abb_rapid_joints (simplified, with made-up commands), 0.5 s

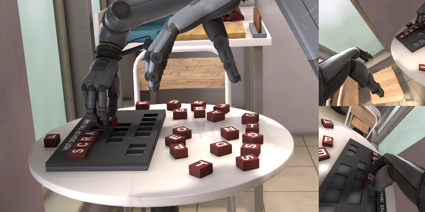R joints 44 64 -52 80 107 -55 -56, 610 -297 58, 0 0 -100, 40 92 0, 24, tips 17 26 124, 25 67 125, 6 67 125, -13 42 57. L joints 10 -2 -33 139 -19 -115 23, 426 99 236, 0 0 -100, -100 0 0, 96, tips 17 13 122, 29 -106 123, 6 -107 125, -18 -107 121. Torso joints 603. Base. Camera 468 873 419, 2 -96 -28, -100 0 -6
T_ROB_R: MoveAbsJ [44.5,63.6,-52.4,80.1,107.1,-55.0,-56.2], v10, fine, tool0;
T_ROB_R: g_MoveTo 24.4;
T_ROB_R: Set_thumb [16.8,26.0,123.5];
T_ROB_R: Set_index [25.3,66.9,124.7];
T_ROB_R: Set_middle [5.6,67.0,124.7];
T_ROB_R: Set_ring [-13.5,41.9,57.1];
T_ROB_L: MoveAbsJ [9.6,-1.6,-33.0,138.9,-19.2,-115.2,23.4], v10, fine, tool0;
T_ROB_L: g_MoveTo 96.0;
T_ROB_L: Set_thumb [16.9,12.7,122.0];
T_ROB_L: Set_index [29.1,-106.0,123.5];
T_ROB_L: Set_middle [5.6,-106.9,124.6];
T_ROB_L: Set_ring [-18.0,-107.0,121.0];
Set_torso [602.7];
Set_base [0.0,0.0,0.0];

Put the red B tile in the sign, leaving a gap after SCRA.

T_ROB_R: MoveAbsJ [55.1,47.8,-49.7,44.6,110.4,-77.3,-87.7], v300, fine, tool0;
T_ROB_R: g_MoveTo 9.6;
T_ROB_R: Set_thumb [18.1,38.8,120.4];
T_ROB_R: Set_index [24.4,60.7,123.7];
T_ROB_R: Set_middle [5.6,60.5,122.7];
T_ROB_R: Set_ring [-13.2,41.2,57.4];
T_ROB_L: MoveAbsJ [9.6,-1.6,-33.0,138.9,-19.2,-115.3,23.5], v10, fine, tool0;
Set_base [-0.1,0.0,0.0];
